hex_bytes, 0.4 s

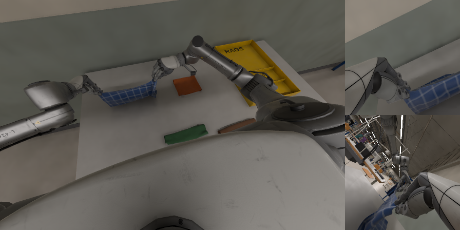R -92 475 454, -70 71 -10, -59 -66 -47, 0, tips 17 41 136, 27 55 136, 8 52 136, -11 47 60. L -374 473 360, 15 97 20, 32 15 -94, 0, tips 17 -42 136, 27 -52 135, 8 -52 136, -11 -47 60. Base. Camera 1461, 0 90 44, 100 0 0

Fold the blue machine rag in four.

9CF7C7873800800800FFF8008008008008008008008008008008008007DD9C48BA82080A805FFF800800800800800800800800800800800800800800800
